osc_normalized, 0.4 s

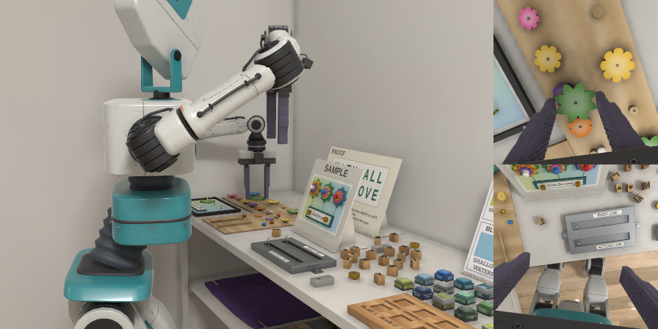R 371 31 304, 0 0 -100, 0 -100 0, 128. L 405 501 44, 1 0 -100, 100 2 1, 56. Base. Camera 59 -1370 448, 16 98 -15, 99 -16 0

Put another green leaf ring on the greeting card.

[0.000, 0.000, 0.000, 0.000, 0.000, 0.000, -1.00, -0.537, 0.198, -0.001, -0.001, 0.002, -0.119, 0.19, 0.000, 0.000, 0.000]
